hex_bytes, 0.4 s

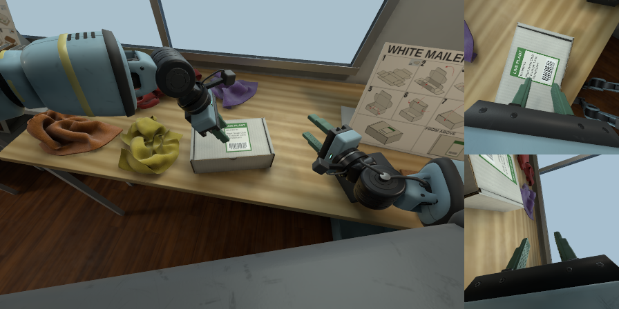R 214 360 349, -35 14 93, -4 -99 13, 50. L -24 370 344, 41 90 14, 15 8 -99, 40. Base. Camera 1282, 0 81 58, 100 0 0

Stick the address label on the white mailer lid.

8008008008008008008BD46070C421800800800A2E800800800
